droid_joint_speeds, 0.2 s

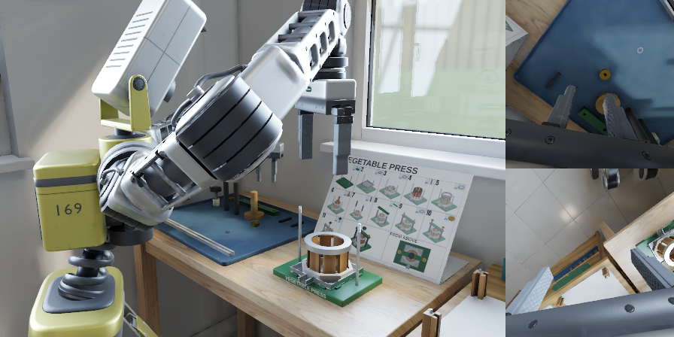R joints 147 62 -108 104 -55 115 -134, 330 -301 404, 0 0 -100, 0 100 0, 110. L joints 96 63 -91 77 -88 95 -112, 485 427 186, 0 -1 -100, -81 59 0, 40. Torso joints 347. Base. Camera 42 -881 535, 28 93 -22, 96 -29 -2

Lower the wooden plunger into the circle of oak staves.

[0.00, 0.00, 0.00, 0.00, 0.00, 0.00, 0.00, 0.00, -0.10, 0.13, 0.01, -0.59, -0.11, -0.08, -0.30, 0.63, 0.000, 0.000, 0.000, 0.00]
